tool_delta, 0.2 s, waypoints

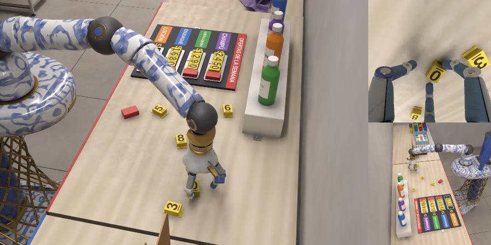R 39 922 738, -1 100 1, -100 -1 -1, 61, tips 0 -39 147, 33 19 147, -33 19 146. Base. Camera 945, 0 68 73, 100 0 0

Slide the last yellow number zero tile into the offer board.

R500500500500500500498t500500500i496497501m503498501 B500500500
